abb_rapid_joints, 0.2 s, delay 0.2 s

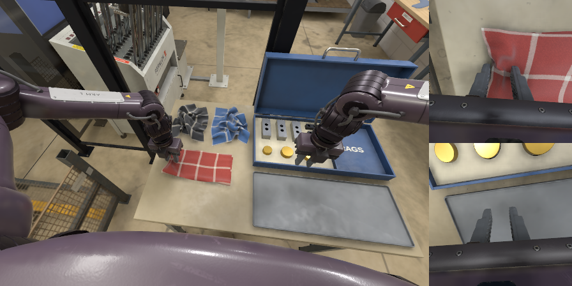R joints 116 51 -129 114 -67 7 -28, 435 -247 132, 0 0 -100, -6 -100 0, 26. L joints 91 44 -121 98 -58 -2 -41, 458 224 13, 0 -3 -100, -6 -100 3, 30. Torso joints 768. Base. Head 7 56. Camera 126 8 647, 56 7 -83, 12 -99 0
T_ROB_R: MoveAbsJ [115.6,51.2,-128.6,113.6,-67.1,7.2,-28.1], vmax, fine, tool0;
T_ROB_R: g_MoveTo 25.6;
T_ROB_L: MoveAbsJ [91.3,44.0,-121.4,97.6,-58.3,-1.8,-40.9], vmax, fine, tool0;
T_ROB_L: g_MoveTo 30.2;
Set_torso [767.7];
Set_base [0.0,0.0,0.0];
Set_head [6.9,55.5];

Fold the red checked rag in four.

T_ROB_L: MoveAbsJ [91.0,43.8,-121.2,98.1,-58.0,-2.6,-40.2], vmax, fine, tool0;
T_ROB_L: g_MoveTo 19.9;
Set_base [0.0,0.1,0.0];
